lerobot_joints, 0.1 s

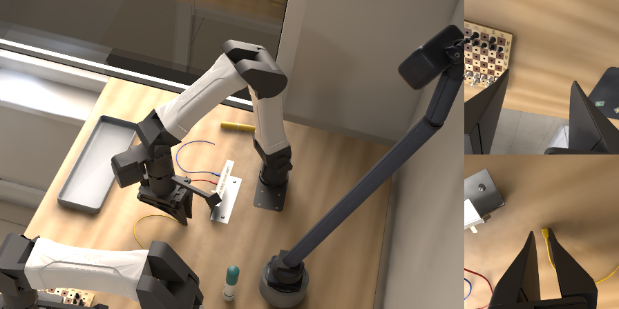R joints 36 14 114 60 84 50, 232 -112 24, -18 0 -98, 24 97 -4, 18. L joints 1 23 78 78 91 2, 397 294 114, 2 2 -100, -1 100 2, 75. Camera 94 922 1382, 4 -68 -74, -98 -17 10
{"right_j1.pos": 35.9, "right_j2.pos": 13.7, "right_j3.pos": 114.4, "right_j4.pos": 60.2, "right_j5.pos": 83.9, "right_j6.pos": 49.8, "right_grip.pos": 24, "left_j1.pos": 1.4, "left_j2.pos": 23.5, "left_j3.pos": 77.5, "left_j4.pos": 78.1, "left_j5.pos": 91.2, "left_j6.pos": 1.7, "left_grip.pos": 100}

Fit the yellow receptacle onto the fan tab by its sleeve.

{"right_j1.pos": 35.7, "right_j2.pos": 13.8, "right_j3.pos": 114.6, "right_j4.pos": 58.7, "right_j5.pos": 84.0, "right_j6.pos": 49.4, "right_grip.pos": 24, "left_j1.pos": 1.4, "left_j2.pos": 23.5, "left_j3.pos": 77.5, "left_j4.pos": 78.1, "left_j5.pos": 91.2, "left_j6.pos": 1.7, "left_grip.pos": 100}
